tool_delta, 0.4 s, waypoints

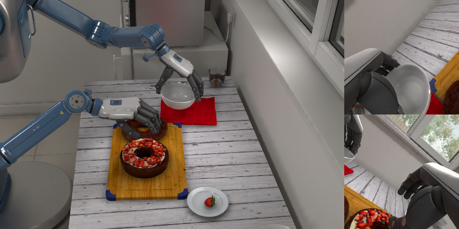R -85 979 1299, 53 85 2, 85 -53 6, 61, tips 21 25 177, 30 108 178, 6 108 178, -18 109 173, -39 111 155. L 42 1015 1598, -2 100 0, -97 -2 24, 136, tips 21 20 171, 30 -155 174, 6 -152 176, -18 -150 173, -38 -142 149. Camera 1145, 1 57 82, 100 -1 0

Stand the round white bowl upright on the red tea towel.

R569483512483500501490t500502500i500497500m500497500r500497500l500498500 L441457532501500499500t499496501i499507502m500502500r500500500l499495497
